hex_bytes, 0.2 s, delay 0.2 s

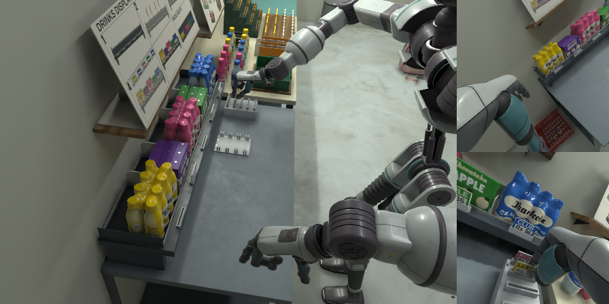R 89 983 1533, -34 94 6, -88 -34 33, 0, tips 22 47 153, 25 65 155, 9 55 79. L 140 732 431, 0 100 -1, 95 0 -31, 85, tips 21 14 152, 22 -130 152, 9 -54 93. Base. Camera 1089, 3 67 74, 100 -5 0

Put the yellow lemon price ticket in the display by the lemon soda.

81E85B707800800800FFF800800800800800800800800800800800800800800800486800800800800800800800800800800800800
